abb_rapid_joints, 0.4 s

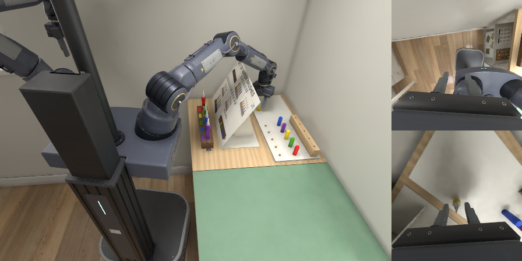R joints 29 68 -37 46 23 58 -20, 500 -596 56, 0 0 -100, -52 -85 0, 38. L joints -17 -21 1 121 -18 87 20, 236 235 422, 0 0 -100, 0 -100 0, 40. Torso joints 590. Base. Camera -591 -410 806, 73 12 -67, 15 -99 -2
T_ROB_R: MoveAbsJ [29.4,68.2,-37.5,46.1,23.2,57.8,-19.7], vmax, fine, tool0;
T_ROB_R: g_MoveTo 37.9;
T_ROB_L: MoveAbsJ [-16.6,-21.4,1.2,121.3,-18.4,86.6,19.9], vmax, fine, tool0;
T_ROB_L: g_MoveTo 40.5;
Set_torso [589.7];
Set_base [0.0,0.0,0.0];

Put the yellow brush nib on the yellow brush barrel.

T_ROB_R: MoveAbsJ [31.1,71.6,-36.7,43.4,23.5,56.6,-19.4], vmax, fine, tool0;
T_ROB_R: g_MoveTo 14.9;
